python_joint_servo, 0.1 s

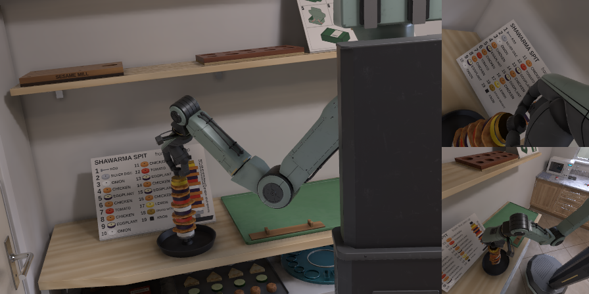R joints -70 34 100 -26 -104 16, 365 561 1128, 10 -13 -99, 78 62 0, 12, tips 22 34 129, 24 76 131, 8 53 77, -13 51 68. Torso joints 748. Base. Camera -1034 226 1617, 95 13 -28, 11 -99 -9
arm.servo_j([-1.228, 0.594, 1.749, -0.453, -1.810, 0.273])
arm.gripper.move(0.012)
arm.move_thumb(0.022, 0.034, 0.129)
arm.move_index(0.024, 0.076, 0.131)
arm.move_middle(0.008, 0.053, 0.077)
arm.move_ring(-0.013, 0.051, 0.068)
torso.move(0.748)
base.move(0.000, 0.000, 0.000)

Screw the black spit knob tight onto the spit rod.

arm.servo_j([-1.282, 0.666, 1.606, -0.649, -1.910, 0.566])
arm.gripper.move(0.000)
arm.move_thumb(0.023, 0.041, 0.126)
arm.move_index(0.025, 0.068, 0.127)
arm.move_middle(0.008, 0.054, 0.076)
arm.move_ring(-0.014, 0.051, 0.068)
